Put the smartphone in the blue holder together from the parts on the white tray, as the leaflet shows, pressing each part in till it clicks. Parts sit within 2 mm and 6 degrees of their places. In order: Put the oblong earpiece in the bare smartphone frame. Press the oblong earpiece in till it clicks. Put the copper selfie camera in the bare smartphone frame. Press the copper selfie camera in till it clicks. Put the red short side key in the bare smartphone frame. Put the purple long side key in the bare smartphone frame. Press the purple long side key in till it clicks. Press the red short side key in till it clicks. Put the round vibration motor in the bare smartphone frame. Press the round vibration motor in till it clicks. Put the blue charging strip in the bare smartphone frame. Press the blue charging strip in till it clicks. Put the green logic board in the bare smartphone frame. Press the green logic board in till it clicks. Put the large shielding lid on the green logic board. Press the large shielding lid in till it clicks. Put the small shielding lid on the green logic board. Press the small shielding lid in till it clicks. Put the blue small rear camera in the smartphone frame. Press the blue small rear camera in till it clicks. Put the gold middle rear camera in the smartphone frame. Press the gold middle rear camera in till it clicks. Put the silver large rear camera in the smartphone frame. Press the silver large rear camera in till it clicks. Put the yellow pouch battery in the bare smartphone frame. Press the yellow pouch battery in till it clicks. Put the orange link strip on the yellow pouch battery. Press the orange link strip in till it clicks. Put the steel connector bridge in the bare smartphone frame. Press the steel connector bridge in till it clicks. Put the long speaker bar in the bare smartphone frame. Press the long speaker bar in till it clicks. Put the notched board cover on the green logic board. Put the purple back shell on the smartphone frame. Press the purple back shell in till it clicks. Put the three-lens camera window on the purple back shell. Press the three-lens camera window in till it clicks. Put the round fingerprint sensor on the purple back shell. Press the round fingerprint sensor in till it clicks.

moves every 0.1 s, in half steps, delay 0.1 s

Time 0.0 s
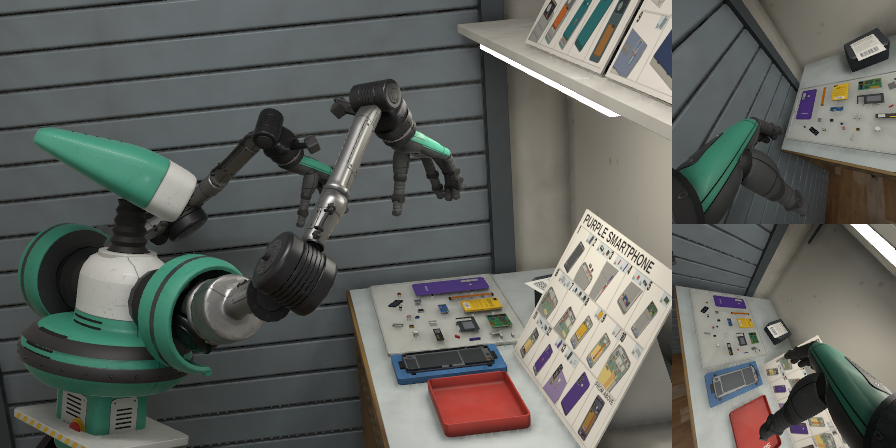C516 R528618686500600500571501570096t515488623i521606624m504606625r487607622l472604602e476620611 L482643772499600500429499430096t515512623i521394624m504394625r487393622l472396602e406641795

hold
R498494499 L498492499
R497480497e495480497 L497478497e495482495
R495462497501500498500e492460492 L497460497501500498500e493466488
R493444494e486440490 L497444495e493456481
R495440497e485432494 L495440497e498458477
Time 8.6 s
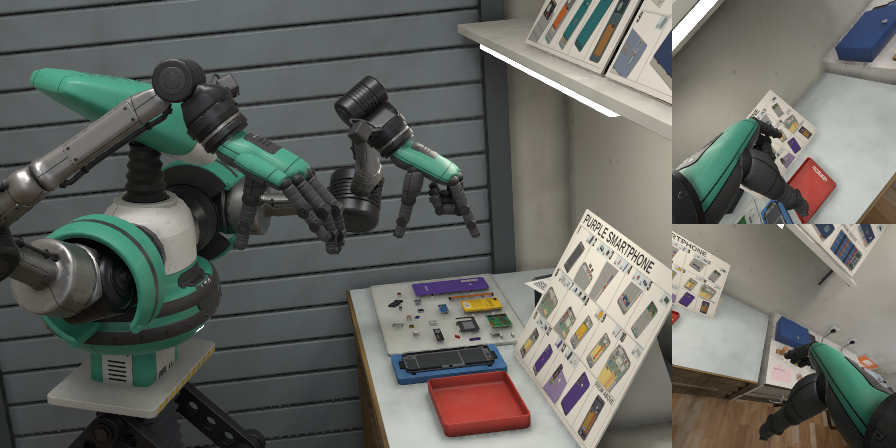C516 R480590549499600500597501475096t515488623i521606624m504606625r487607622l472604602e384584558 L530616633499600501403499523068t515511623i515400625m506456574r490460567l479461560e500619707

L495566577500470500500i500511492e513504593
L494572587499466501500i500511484e507502599
L491572590500464503500t500499497i501510485e502502596
L491570590501464501500t500495493i501510491e496502591
L493568591501464501500t500489485i501510498e491500584
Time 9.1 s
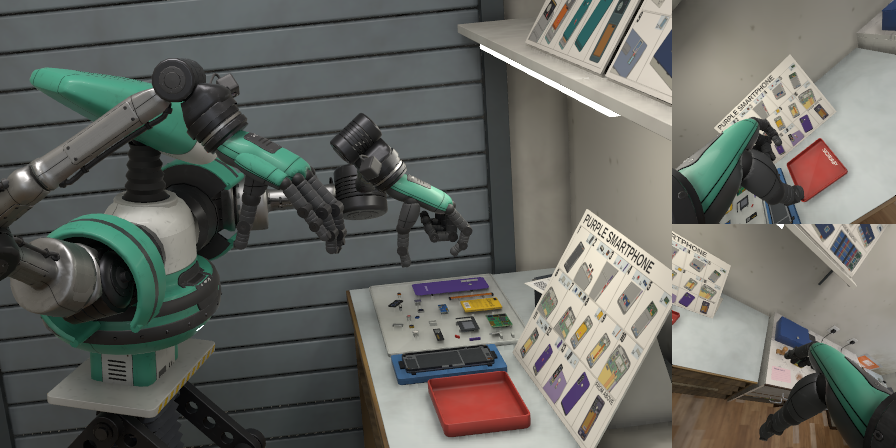C516 R480590549499600500597501476096t515488623i521606624m504606625r487607622l472604602e384584558 L529633652500600500400500498042t515496624i516421610m506456574r490460566l479461559e503621729

L493564594501464501500t500489484i501511500e486500584
L493562597500464503500t501491489i501505500e481504580
L492558598501466501500t501491495i501505499e475502580
L492558598501466501500t501490499i500503500e470492581
L492554598500464500500t501490500e464476581
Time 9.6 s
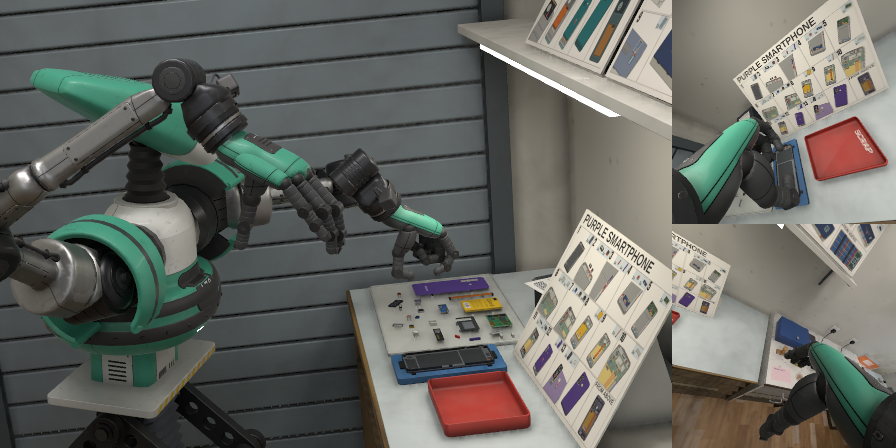C516 R480590549499600500597501476096t515488623i521606624m504606625r487607622l472604602e384584558 L527650676500600500405500468021t516480607i518433608m506456574r490460566l479461559e498622751

L492552601500464500500t500498499i501505498r500500499e458470578
L491548602501464501500t500503500i500501500r500501500e455472573
L491544602501464501500t501499500r500501500e452484570
L491542605501464501500t501497500r500500501
L492542607501466501500t501496500i500499500r500499500
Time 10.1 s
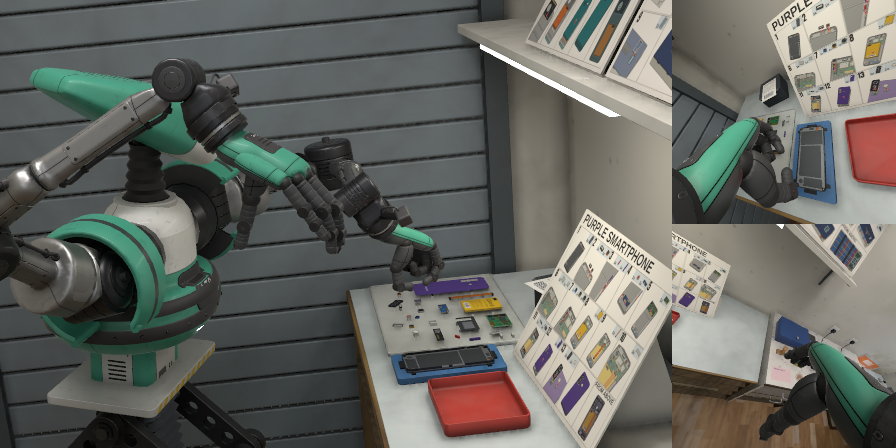C516 R480590549499600500597501476096t515488623i521606624m504606625r487607622l472604602e384584558 L524663702500600500420500440013t517475607i518437608m506456574r490460566l479461559e488616771

L491536608500466500500t500499500
L491536608500464500500t500499500
L491532608500464500500
L491530608501464501500
L491526611501464501500
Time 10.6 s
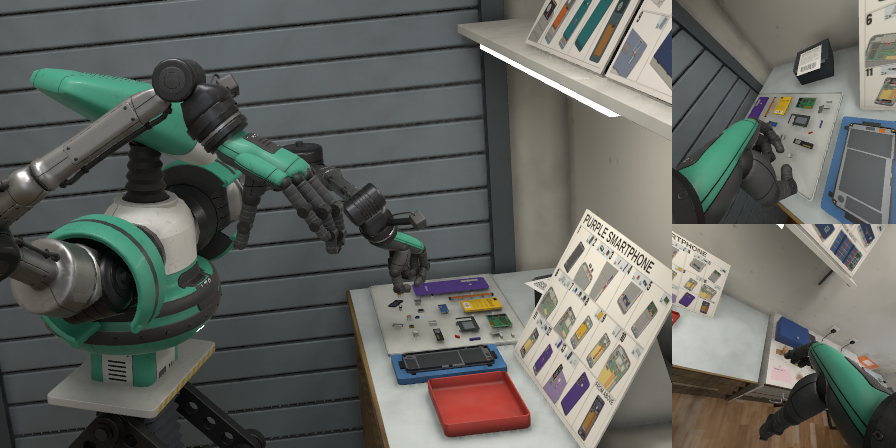C516 R480590549499600500597501476096t515488623i521606624m504606625r487607622l472604602e384584558 L522673729500600499442499418009t518470607i518436608m506456574r490460566l479461559e472621786

L491526611501466501500
L491524611501466499500
L491524611501464499500
L491526611500464500500
L491530608500464500500
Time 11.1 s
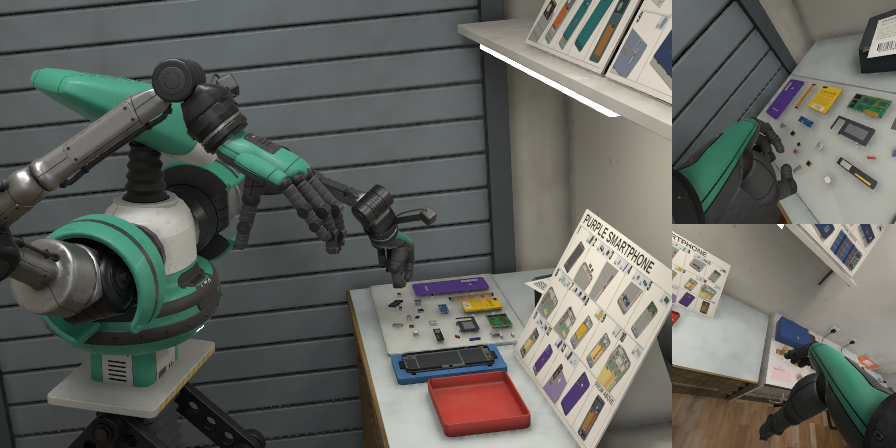C516 R480590549499600500597501476096t515488623i521606624m504606625r487607622l472604602e384584558 L520679758500600499470500405009t518470606i518436608m506456574r490460566l479461559e454622796

L492538601500466500500
L491548590503466500500
L494552563503470500500
L499550534500476500500
L501532511500488500500
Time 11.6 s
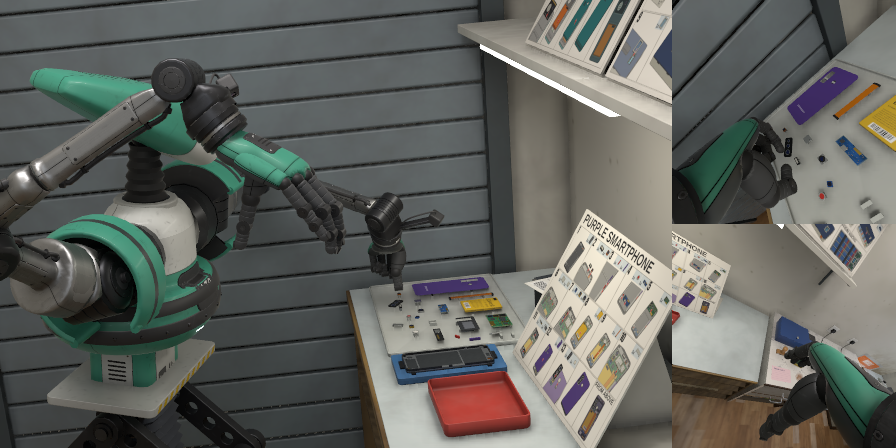C516 R480590549499600500597501476096t515488623i521606624m504606625r487607622l472604602e384584558 L518690782500600500500500400009t518470606i518436608m506456574r490460566l479461559e446621798

hold
hold
hold
L500500500
hold
